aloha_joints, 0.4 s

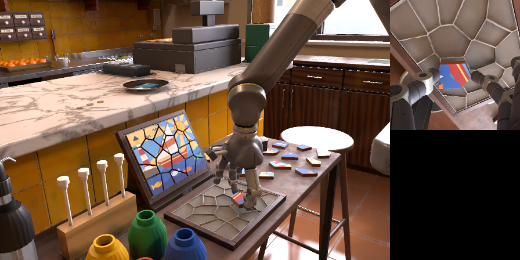R joints -52 32 -5 112 -12 42 68, 414 361 55, 5 -3 -100, 86 -51 6, 52, tips 0 -38 176, 30 99 175, 0 38 178, -30 99 175. Torso joints 708. Base. Camera -15 1039 517, 62 -71 -33, -76 -65 -3
[-0.902, 0.550, -0.091, 1.953, -0.206, 0.730, 1.181, 0.34, 0.000, -0.038, 0.176, 0.030, 0.099, 0.175, 0.000, 0.038, 0.178, -0.030, 0.099, 0.175, 0.708, 0.000, 0.000, 0.000]

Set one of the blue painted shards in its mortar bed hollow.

[-0.891, 0.554, -0.085, 1.959, -0.196, 0.716, 1.176, 0.25, 0.000, -0.031, 0.175, 0.030, 0.099, 0.175, 0.000, 0.029, 0.176, -0.030, 0.099, 0.175, 0.708, 0.000, 0.000, 0.000]
